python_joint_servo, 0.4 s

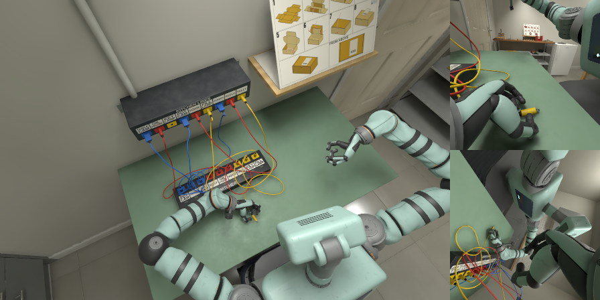R joints 86 119 -50 115 -26 86 12, 417 -248 1077, 55 66 -50, -77 64 0, 13, tips 15 22 90, 14 58 91, 5 37 63. L joints 111 64 -105 117 -30 48 132, 363 44 823, -72 -17 -67, -23 97 0, 14, tips 14 -21 91, 14 -57 92, 5 -37 63. Torso joints 105. Base. Camera 228 210 1806, 43 -17 -88, -43 -90 -3
right.servo_j([1.501, 2.083, -0.867, 2.002, -0.449, 1.507, 0.204])
right.gripper.move(0.013)
right.move_thumb(0.015, 0.022, 0.090)
right.move_index(0.014, 0.058, 0.091)
right.move_middle(0.005, 0.037, 0.063)
left.servo_j([1.940, 1.125, -1.837, 2.042, -0.529, 0.831, 2.304])
left.gripper.move(0.014)
left.move_thumb(0.014, -0.021, 0.091)
left.move_index(0.014, -0.057, 0.092)
left.move_middle(0.005, -0.037, 0.063)
torso.move(0.105)
base.move(0.000, 0.000, 0.000)

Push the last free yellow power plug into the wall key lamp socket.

right.move_thumb(0.014, 0.021, 0.090)
left.servo_j([1.940, 1.124, -1.838, 2.048, -0.527, 0.823, 2.309])
left.gripper.move(0.013)
left.move_thumb(0.014, -0.022, 0.091)
